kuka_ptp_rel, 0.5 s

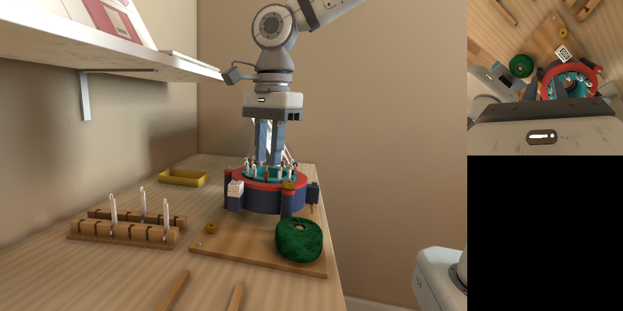R joints -3 5 114 0 61 125, 470 23 955, -1 0 -100, 85 -52 0, 30. Torso joints 359. Base. Camera 362 482 1060, 36 -91 -22, -93 -37 3

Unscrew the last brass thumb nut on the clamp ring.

PTP_REL {A1 2.01, A2 -4.52, A3 5.99, A4 0.00, A5 -1.49, A6 29.62}
